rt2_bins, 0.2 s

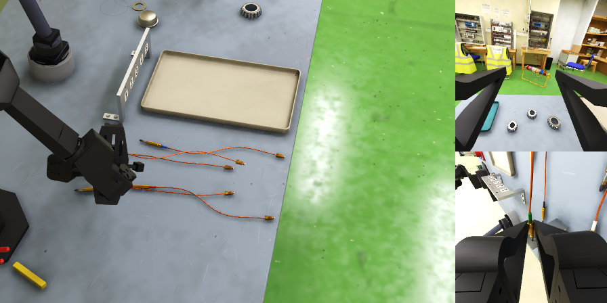R 259 -260 76, -44 75 -50, 6 -53 -85, 7. L 264 476 270, 100 1 0, 1 -100 5, 66. Camera 757 -1155 1169, -19 65 -74, 95 30 2

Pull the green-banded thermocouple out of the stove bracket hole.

0 129 128 128 131 128 128 255 128 128 128 128 128 128 0
